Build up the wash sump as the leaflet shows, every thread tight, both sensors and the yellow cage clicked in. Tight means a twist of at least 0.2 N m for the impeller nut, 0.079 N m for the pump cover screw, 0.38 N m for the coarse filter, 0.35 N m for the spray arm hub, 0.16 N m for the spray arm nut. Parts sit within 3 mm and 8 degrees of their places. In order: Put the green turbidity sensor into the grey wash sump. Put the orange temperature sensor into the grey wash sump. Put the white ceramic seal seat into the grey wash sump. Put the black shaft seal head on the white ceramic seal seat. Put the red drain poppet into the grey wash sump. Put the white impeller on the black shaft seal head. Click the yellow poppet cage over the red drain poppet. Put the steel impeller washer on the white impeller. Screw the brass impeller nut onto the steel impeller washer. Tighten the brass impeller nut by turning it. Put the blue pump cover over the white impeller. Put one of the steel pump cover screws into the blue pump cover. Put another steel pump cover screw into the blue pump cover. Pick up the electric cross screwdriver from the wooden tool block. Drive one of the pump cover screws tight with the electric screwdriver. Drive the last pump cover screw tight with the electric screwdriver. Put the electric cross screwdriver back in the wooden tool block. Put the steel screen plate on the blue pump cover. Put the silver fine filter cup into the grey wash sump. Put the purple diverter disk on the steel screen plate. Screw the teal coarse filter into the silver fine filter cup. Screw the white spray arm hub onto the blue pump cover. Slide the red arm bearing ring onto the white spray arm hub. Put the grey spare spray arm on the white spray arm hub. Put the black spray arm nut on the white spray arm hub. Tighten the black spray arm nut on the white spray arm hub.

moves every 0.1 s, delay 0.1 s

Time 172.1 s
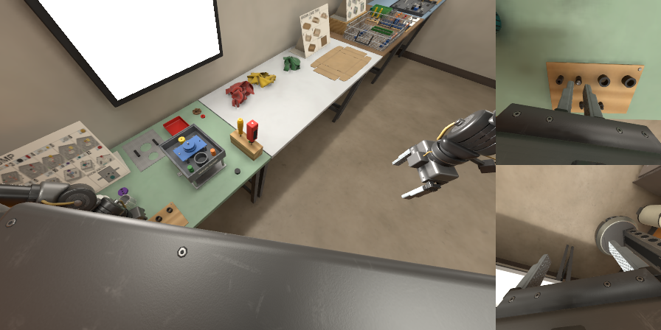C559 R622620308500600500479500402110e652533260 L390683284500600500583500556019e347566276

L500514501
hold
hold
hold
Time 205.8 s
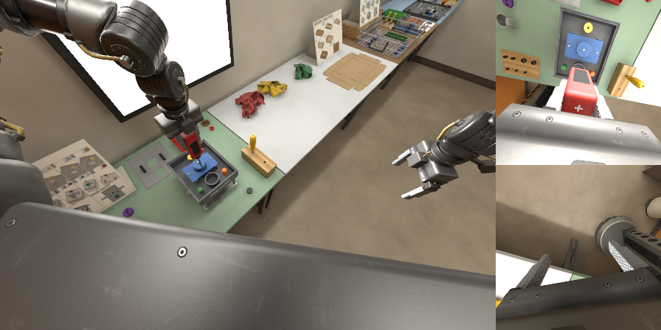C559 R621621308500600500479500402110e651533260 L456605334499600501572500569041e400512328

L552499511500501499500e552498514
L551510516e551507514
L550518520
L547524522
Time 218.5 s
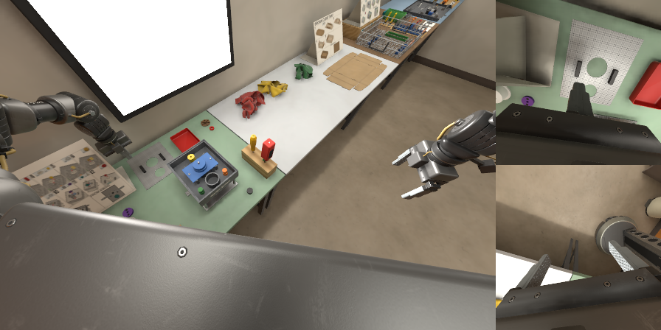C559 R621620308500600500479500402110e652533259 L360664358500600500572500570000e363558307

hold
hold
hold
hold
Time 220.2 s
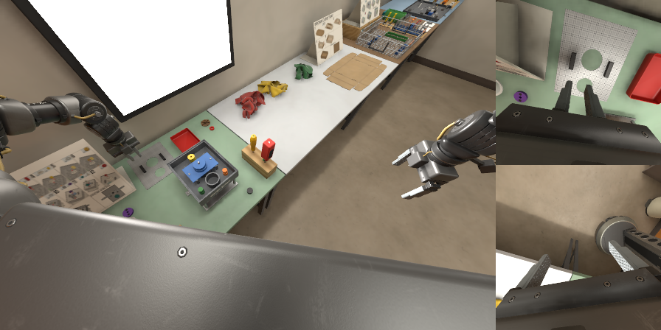C559 R622620308500600500479500402110e652533260 L368663358497600504572500570024e362557307

L528529527505500505500
L516528538505500504500
L507526542505501504500
L502523538504501504500
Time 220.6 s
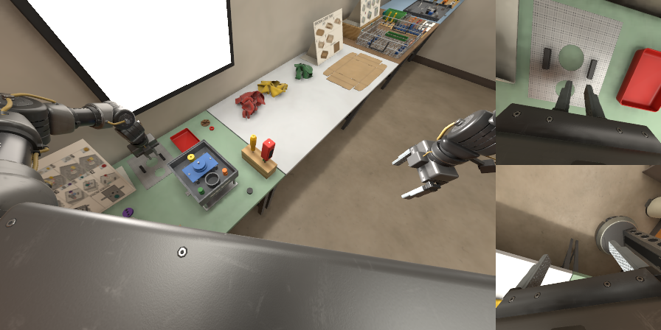C559 R621620308500600500479500402110e652533259 L380676369489599511572500570024e372565316

L500522525503500503500
L500520511
L499514502501500501500
L499506500
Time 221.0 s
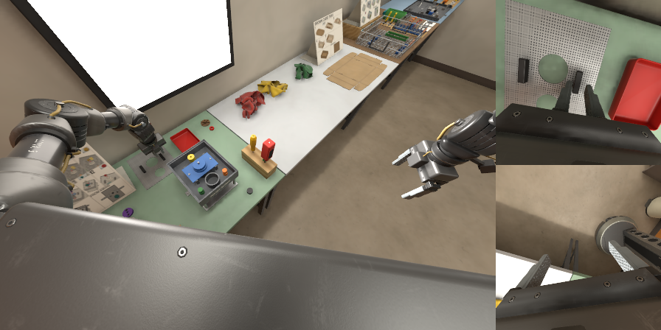C559 R621620308500600500479500402110e652533259 L380685378486598514572500569024e384574322

hold
L499500500
hold
L500500500
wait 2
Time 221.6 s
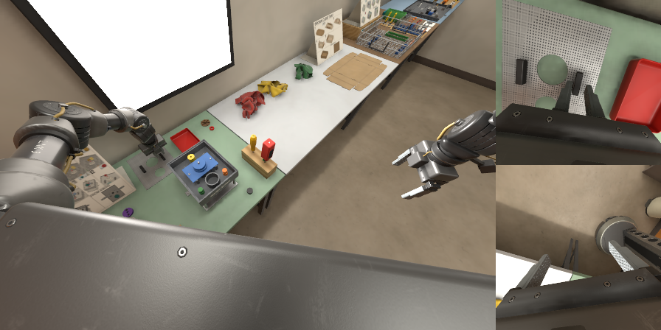C559 R621620308500600500479500402110e652533259 L380686378486598515572500569024e385576322

hold
L499508500
L499517500
L500520499
L500516500
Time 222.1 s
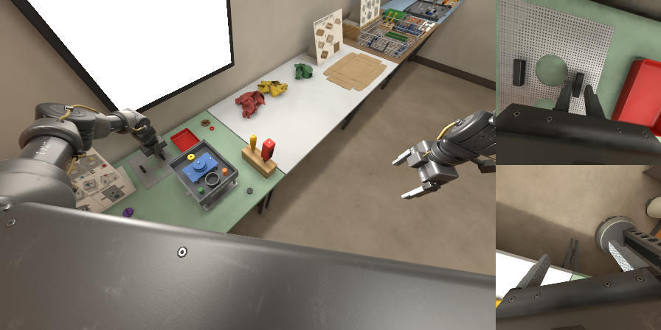C559 R621620308500600500479500402110e652533260 L380689378486598515572500569024e387578323

L500509500
hold
hold
L500501499500499500500
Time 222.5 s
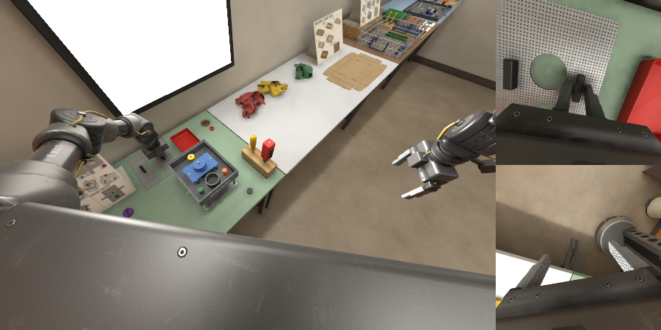C559 R621620308500600500479500402110e652533260 L380693378486598515572500569024e389582323

hold
L500501500500500500500
L500501500500500500476
hold
hold
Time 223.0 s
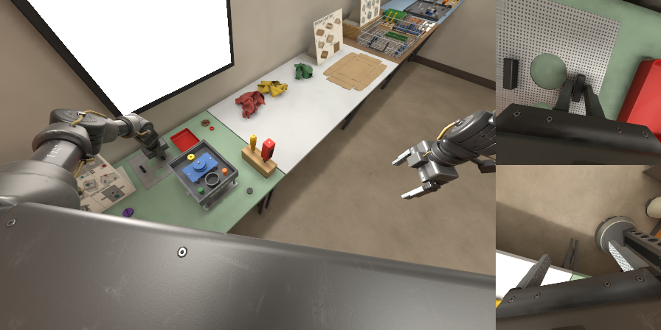C559 R621620308500600500479500402110e652533260 L380693378485598515572500570024e389582323

hold
hold
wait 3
L500486500e492485501
L500470500e483471499
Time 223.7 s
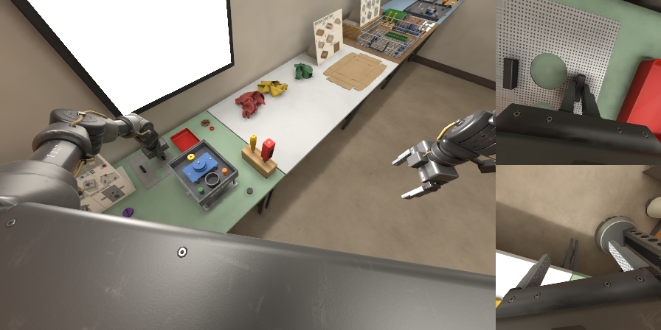C559 R621620308500600500479500402110e652533260 L380693378485598515572500570013e389582323

L499453500e477461498
L500445499
L500441499
L501442499
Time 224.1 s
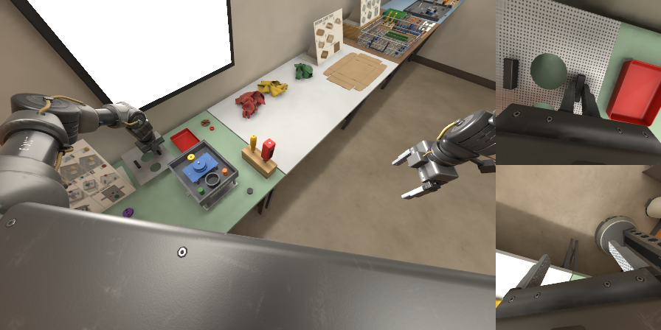C559 R622620308500600500479500402110e652533259 L380677378485598515571500570013e381568322

L506444499
L513447497
L528459491e496474499
L541473486e503481503
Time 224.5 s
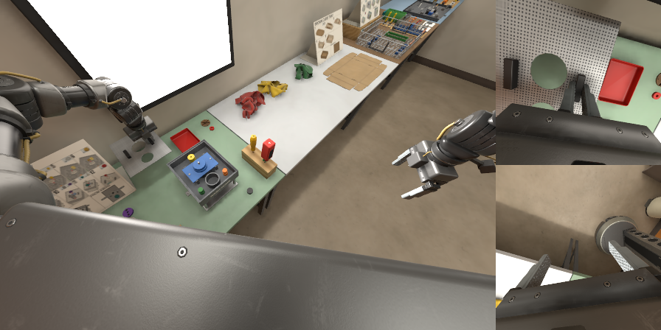C559 R622620308500600500479500402110e653533259 L383655377486598515572500570013e374555318

L551485483
L554492482
L555496482
L555496482
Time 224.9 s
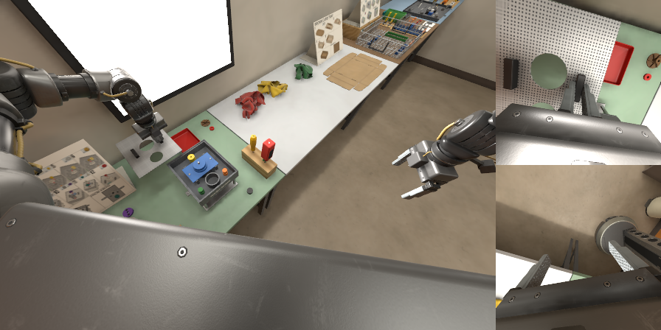C559 R621621308500600500479500402110e652533260 L401647371485598515571500570013e376550321

L554496482
L554496481e531498521
L555496482e536496522
Re500500500 L555496482e543489522
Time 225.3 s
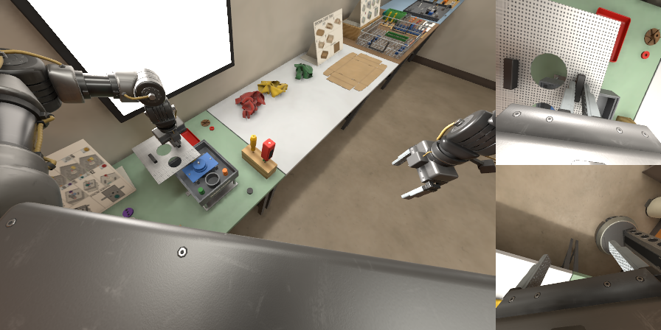C559 R622620308500600500479500402110e652533260 L423646363486598515571500570013e387550328

L554496482e546489521
L553496482e549492519
L551496482e549489516
L546498484e548491513
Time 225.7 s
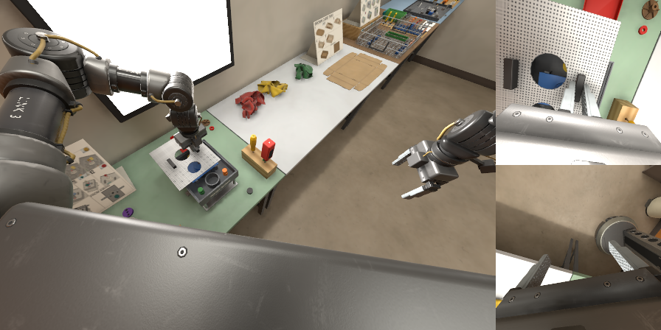C559 R621620308500600500479500402110e652533259 L443645357486598515571500570013e404546336

L531506489e532501508
L514515494e516512504
L502515498e504511501
L499508500e503506501
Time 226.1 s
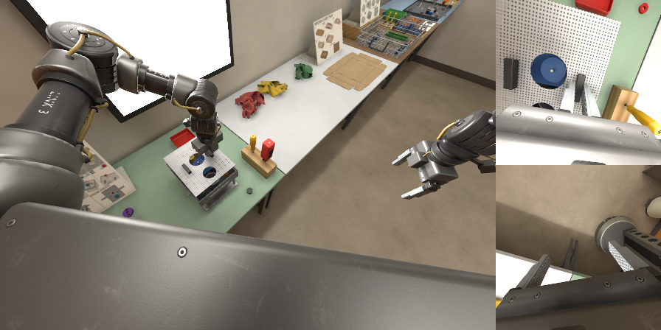C559 R621621308500600500479500402110e652533260 L458647352485598515571500570013e417546340

Le500502500
L500500500
hold
hold
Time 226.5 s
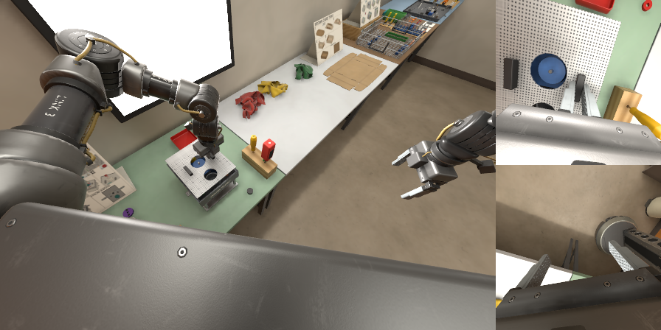C559 R622621308500600500479500402110e653534260 L459650352486598515571500570013e419549340

hold
hold
hold
hold
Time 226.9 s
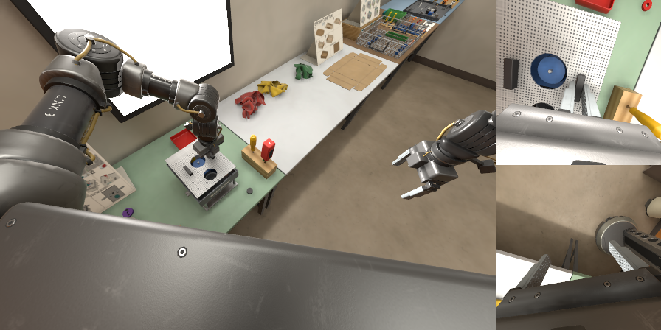C559 R621621308500600500479500402110e652533259 L459650352486598515571500570013e418549340

hold
L500500499
L499502499
L499508499499501501500
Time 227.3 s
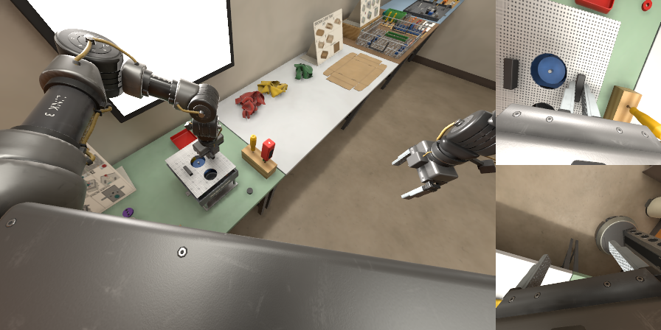C559 R621621308500600500479500402110e652533260 L459650352486598515572500570013e418549340

L499514499
L500516499
L500514500
L500511500
